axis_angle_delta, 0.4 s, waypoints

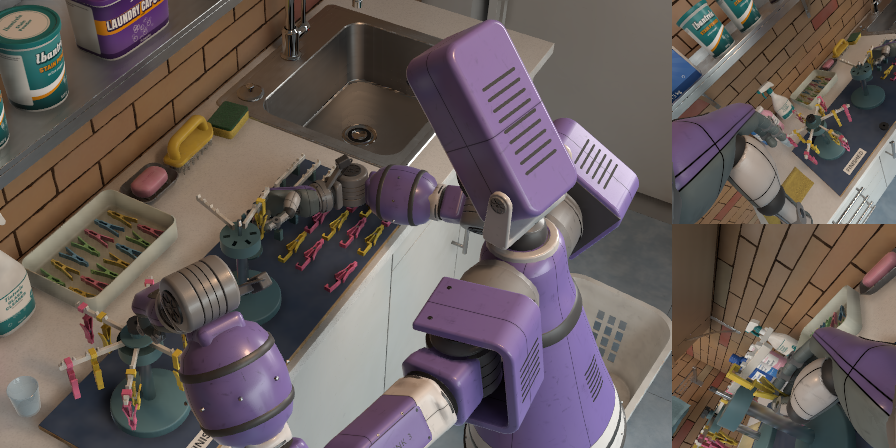R 538 -126 140, -11 99 5, 99 11 -5, 7, tips 14 35 124, 23 56 125, 6 57 125, -10 43 56. L 329 399 449, 0 0 -100, -92 39 0, 90, tips 15 6 124, 23 -99 125, 6 -99 125, -10 -40 66. Base. Camera -263 1072 1477, 35 -65 -68, -88 -48 1

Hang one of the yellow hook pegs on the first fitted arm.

right position: 0.7 0.2 -0.8; rotation: 0.40 0.55 0.73 0.8; gripper: 0.0; thumb: 0.1 1.2 -0.4; index: -0.1 -0.7 -0.2; middle: 0.0 -0.6 -0.3; ring: 0.0 0.0 0.0
left position: 0.0 0.0 0.0; gripper: 9.0; thumb: 0.0 0.0 0.0; index: 0.0 0.0 0.0; middle: 0.0 0.0 0.1; ring: 0.0 0.0 0.0
base: 0.0 0.0 0.0
